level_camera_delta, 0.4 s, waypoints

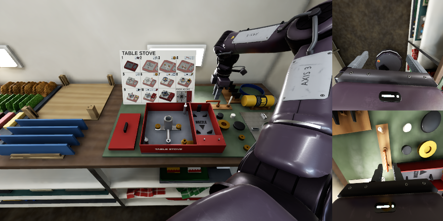R 268 434 583, 0 100 1, -3 1 -100, 28. L -539 375 -103, 0 100 0, 16 0 99, 110. Base. Head -36 43. Camera 538, 0 68 73, 100 0 0

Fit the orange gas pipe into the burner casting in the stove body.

R498545506499496500500 L500500500500500500500 B500500500
